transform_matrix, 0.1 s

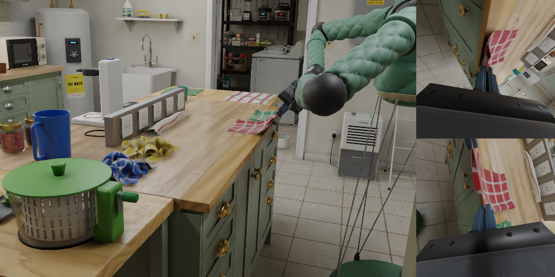R 535 -59 1017, 54 53 -65, 77 0 63, 3. L 535 101 1017, 57 -43 -70, 77 -1 63, 3. Base. Camera 272 1827 1400, 31 -91 -28, -94 -33 2
right matrix: -0.332 0.774 0.539 0.535 0.848 -0.005 0.530 -0.059 0.413 0.633 -0.655 1.017; gripper: 0.003
left matrix: 0.277 0.774 0.570 0.535 0.904 -0.007 -0.428 0.101 -0.327 0.634 -0.701 1.017; gripper: 0.003
base: 0.000 0.000 0.000

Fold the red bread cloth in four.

right matrix: -0.278 0.846 0.454 0.531 0.848 -0.005 0.529 -0.059 0.450 0.533 -0.717 1.034; gripper: 0.000
left matrix: 0.233 0.846 0.479 0.532 0.901 -0.002 -0.435 0.101 -0.367 0.533 -0.763 1.034; gripper: 0.000
